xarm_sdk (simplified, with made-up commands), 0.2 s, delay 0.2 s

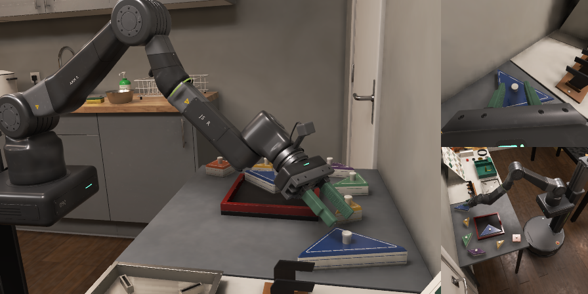R 842 -223 82, 62 -53 -57, -65 -76 0, 40. Base. Camera 770 -895 387, -20 95 -25, 98 19 -5
arm.set_servo_cartesian([841.9, -223.3, 82.1, -179.9, -55.2, -40.7])
arm.set_gripper_position(309)
base.move(0.0, 0.0, 0.0)

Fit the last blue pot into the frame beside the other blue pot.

arm.set_servo_cartesian([851.7, -230.6, 64.3, -179.9, -55.2, -40.7])
base.move(-0.1, 0.0, 0.0)
